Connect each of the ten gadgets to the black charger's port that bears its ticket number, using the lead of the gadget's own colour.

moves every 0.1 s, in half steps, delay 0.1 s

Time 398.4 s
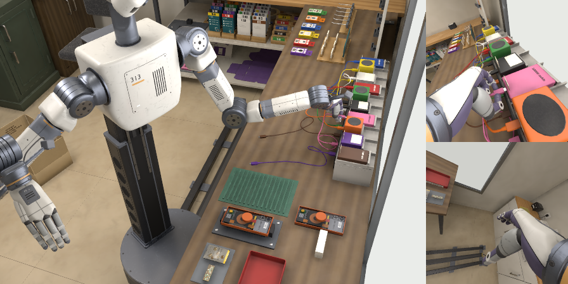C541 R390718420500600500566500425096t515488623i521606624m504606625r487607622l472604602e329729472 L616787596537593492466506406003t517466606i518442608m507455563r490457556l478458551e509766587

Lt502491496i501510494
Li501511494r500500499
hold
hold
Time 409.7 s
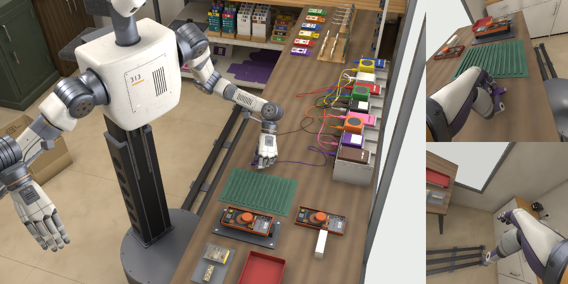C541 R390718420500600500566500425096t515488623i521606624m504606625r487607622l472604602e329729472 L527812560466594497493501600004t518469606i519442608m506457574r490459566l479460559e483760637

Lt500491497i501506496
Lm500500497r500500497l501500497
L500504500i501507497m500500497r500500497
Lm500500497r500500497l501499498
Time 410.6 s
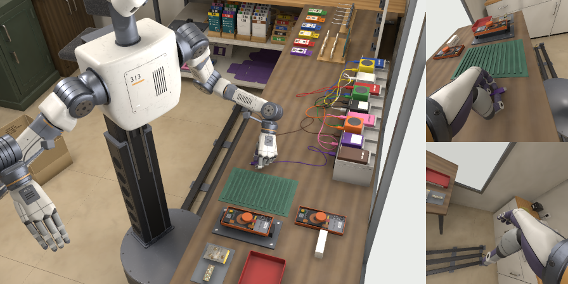C541 R390718420500600500566500425096t515488623i521606624m504606625r487607622l472604602e329729472 L527812560466594497493500600001t518466606i518442607m506457566r490459559l479460554e483760637

L500498500m500499498r499499498l500499498
L500494500
L500486500t500495498m500499498
L500476500t500498499i501505498m500499499r500499499l500499499
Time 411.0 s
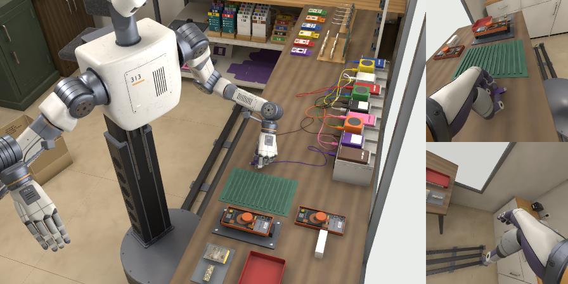C541 R390718420500600500566500425096t515488623i521606624m504606625r487607622l472604602e329729472 L527812560466594498493500600002t517466606i518442608m506456564r490458556l478459552e483760637

L500466502500494500500t500499499i500504498r500499500
L502458502500488500500m500500501r500499501l500500501
L508444503500476500500i501504498m500500502
L519432506500462500500r500500501
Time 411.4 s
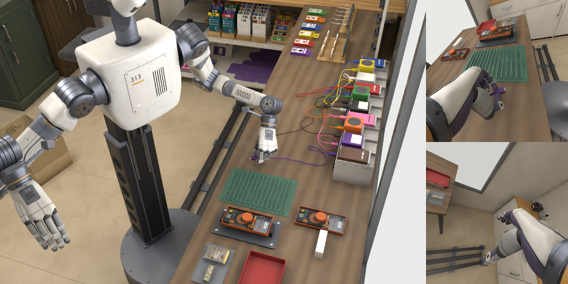C541 R390718420500600500566500425096t515488623i521606624m504606625r487607622l472604602e329729472 L528804560466594496487500599002t518466606i518442608m506455563r490457557l478458552e482759639

L531428509500444500500e454502501
L541430512498430500500t500498499e447510489
L550442513498422500500e446516477
L556454515500420500500t500497499i500505497e452522463
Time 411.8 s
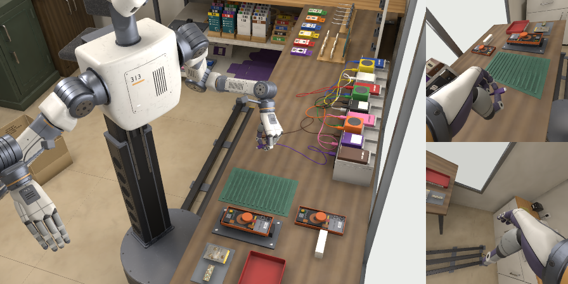C541 R390718420500600500566500425096t515488623i521606624m504606625r487607622l472604602e329729472 L535789562471594481448501585002t518466606i519442608m506455565r490457557l478459552e474759639

L560464514500418500500i501506497m500500499r500500499l501500499e462522458
L561474512500418500500t500496498e479516470
L563482512500418500500t501495497i502507496e496514476
L565486510500418500500t501494497m500500499r500499499e514514479
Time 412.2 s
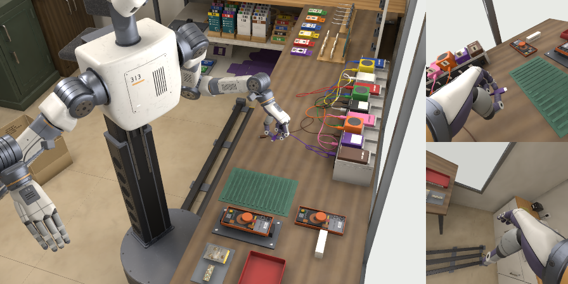C541 R390718420500600500566500425096t515488623i521606624m504606625r487607622l472604602e329729472 L548782565486594468409501542002t517466606i519442608m506455564r490458557l479459552e466763632

L567490509502416500500i501508495e527516471
L569496507502418500500t501493497i501509495e540522460
L569500505502418498500e546528439
L571504503502418498500e557530426
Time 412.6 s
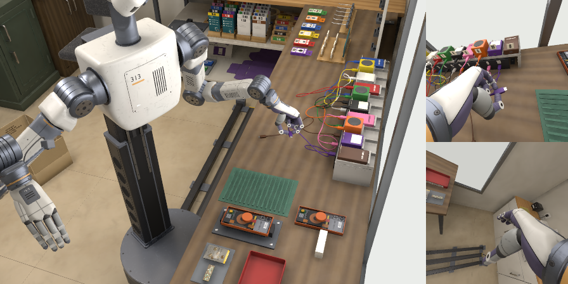C541 R390718420500600500566500425096t515488623i521606624m504606625r487607622l472604602e329729472 L562781567506594466401501484002t518466606i519442608m506455563r490457556l479459551e471766626

L574508501502418500500e570524417
L576514499500420500500e580516414
L580516496502422500500e579510400
L578518494502426500500e574504390
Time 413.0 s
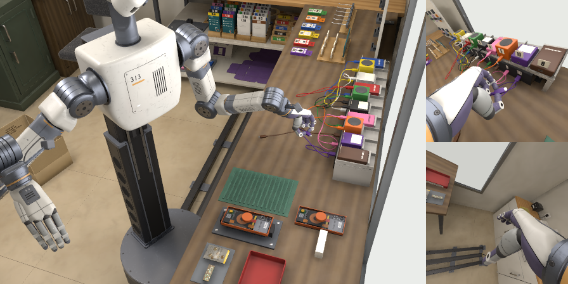C541 R390718420500600500566500425096t515488623i521606624m504606625r487607622l472604602e329729472 L578782567524594475426501433002t518466606i519442608m506455563r490457556l479459551e484771610

L569520489502438500500e566494399
L557520488502452500500e556488420
L545516490500466500500t500494497i501507496e544486441
L531512491500478500500t500495498i501507497
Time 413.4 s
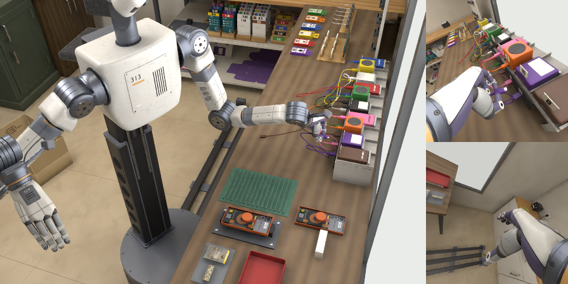C541 R390718420500600500566500425096t515488623i521606624m504606625r487607622l472604602e329729472 L592786566532594488460502408002t518466606i519442608m506455563r490457556l479459551e498771590

L516508494t500497499i500504498
Lm500500501r500500501
Lr500501501l500500501
L500500500500500500500m500500502
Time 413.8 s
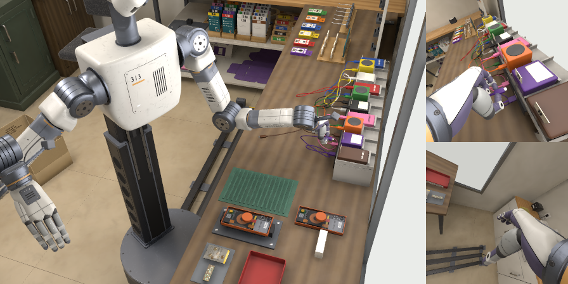C541 R390718420500600500566500425096t515488623i521606624m504606625r487607622l472604602e329729472 L596788565533594490466502406002t518466606i518442608m506455563r490457557l479459551e502769585

L500500500
hold
hold
L510500497502500498500t500496498i501506497
L520500494m500500499l500500499
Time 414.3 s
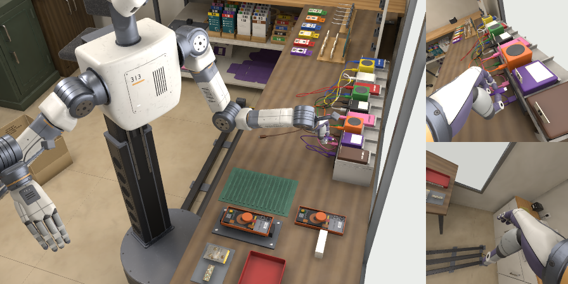C541 R390718420500600500566500425096t515488623i521606624m504606625r487607622l472604602e329729472 L596788565533594490466502406002t518466606i518442608m506455565r490458557l478459552e502769585

L525498491502498496500m500500498r500499499
L525498491502498496500
L519498492
L514500495
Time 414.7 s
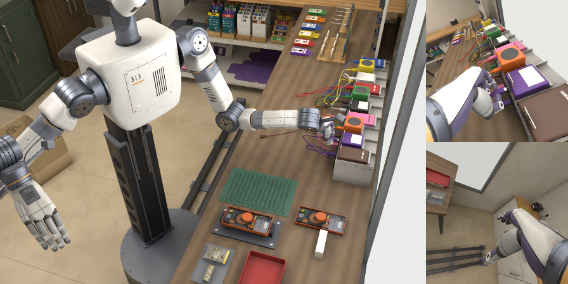C541 R390718420500600500566500425096t515488623i521606624m504606625r487607622l472604602e329729472 L601787563535593492467504406002t518466606i518442608m506455563r490457556l478459551e505768583

L510500497
L508500499
L506500499
L506500497
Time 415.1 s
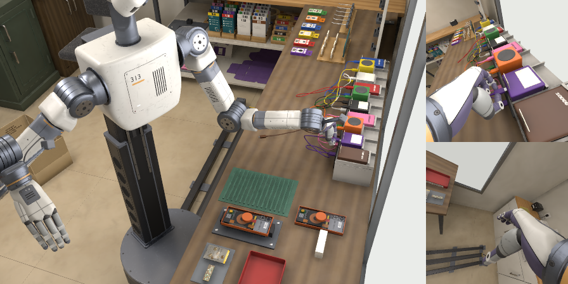C541 R390718420500600500566500425096t515488623i521606624m504606625r487607622l472604602e329729472 L602787563535593492467504406002t518466606i518442608m506455563r490457556l478459551e507767582

L506500497
L506500497
Lt501494497i502507496
Lt501493497i502508495
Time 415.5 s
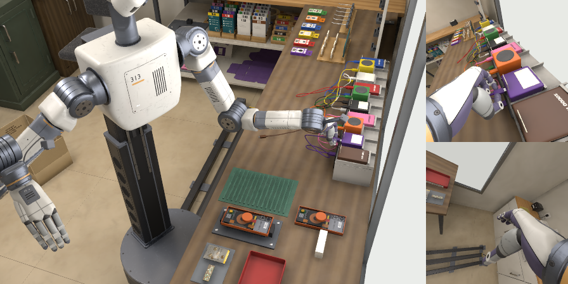C541 R390718420500600500566500425096t515488623i521606624m504606625r487607622l472604602e329729472 L603787563535593492467504406002t517466606i518442608m506455563r490457556l478459551e508766582

Lt501492497i502509495
Lt501491496i501510494
Lt502490496i502511494
Lt502489495
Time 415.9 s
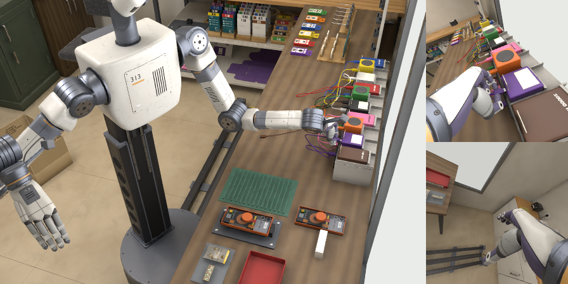C541 R390718420500600500566500425096t515488623i521606624m504606625r487607622l472604602e329729472 L603787563535593492467504406002t517466606i518442608m506455563r490457556l478459551e508766582

hold
Lt502490495i499512493
hold
hold
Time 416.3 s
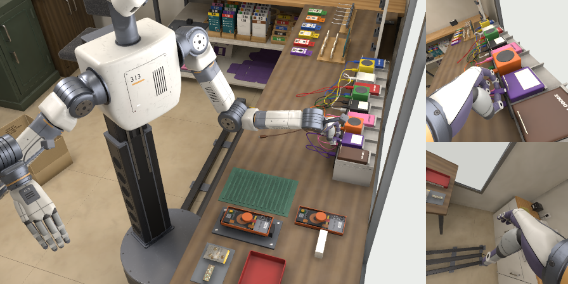C541 R390718420500600500566500425096t515488623i521606624m504606625r487607622l472604602e329729472 L603787563535593492467504406001t517465606i523442608m506455563r490457556l478459551e508766582

L502500496498498500500t502488493i498514491
L502500496494494501500t504481488i500520485
L502502496492492501500t504478486i501522483
L502502496494494503500t504477485i503523482
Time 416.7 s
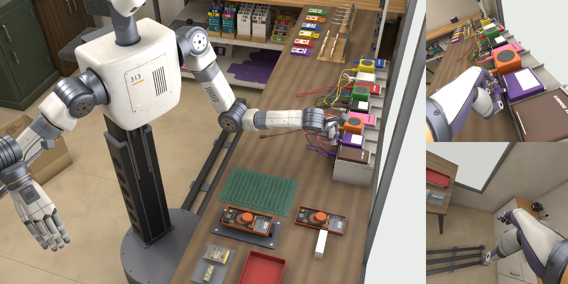C541 R390718420500600500566500425096t515488623i521606624m504606625r487607622l472604602e329729472 L603787562535593490470501405001t517465606i520442608m506455563r490457556l478459551e508766581

L502502498496496502500
hold
L504502498498500500500t504478486i504522484r499500499
L506502497498500500500t504482489i504519487m500500499l500499499
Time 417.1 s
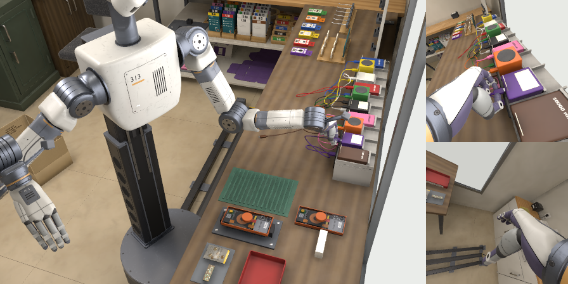C541 R390718420500600500566500425096t515488623i521606624m504606625r487607622l472604602e329729472 L604787562535593489472499404001t517465606i519442609m506455563r490457556l478459551e508766579

L508500497496498502500t503484491i503517489
L510500495494498503500t504482489i504519487
L510500495494498503500t504480487i505521485
L510502495494498503500t505478485i505522483
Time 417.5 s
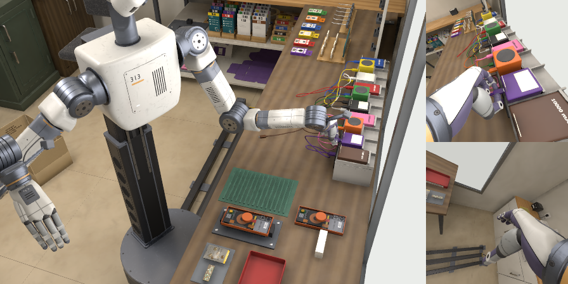C541 R389718420500600500566500425096t515488623i521606624m504606625r487607622l472604602e329729472 L604787562534593486473496404002t517465606i518442609m506455562r489457555l478458550e509765579

L512502495494498503500t505477485i506523483
L514502495494498503500
L515502492i506523482
L513500493498498500500
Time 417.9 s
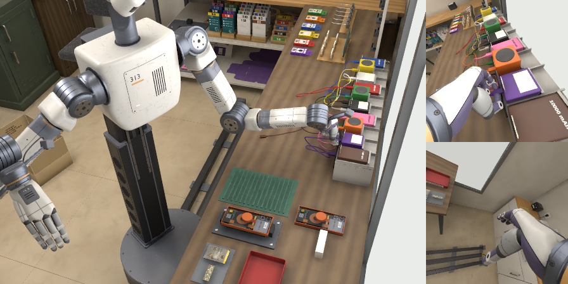C541 R389718420500600500566500425096t515488623i521606624m504606625r487607622l472604602e329729472 L605787561532593484475492404002t516465606i518442609m506455562r489457555l478458550e510765577

hold
hold
hold
L514500495500504500500
L516502494502508500500
